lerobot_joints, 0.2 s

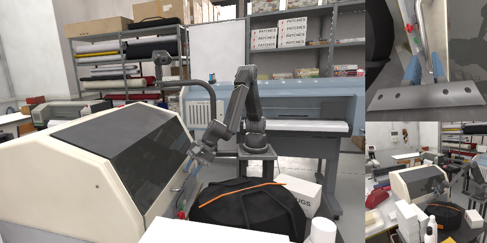R joints 24 26 109 -50 33 22, 420 -300 77, 17 -52 -84, -14 -85 51, 24. Camera 1161 -192 461, -95 -16 -25, -15 99 -6
{"j1.pos": 23.6, "j2.pos": 25.6, "j3.pos": 108.7, "j4.pos": -50.3, "j5.pos": 32.5, "j6.pos": 21.9, "grip.pos": 25}

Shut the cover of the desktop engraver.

{"j1.pos": 21.1, "j2.pos": 20.6, "j3.pos": 109.6, "j4.pos": -45.9, "j5.pos": 36.7, "j6.pos": 18.7, "grip.pos": 63}
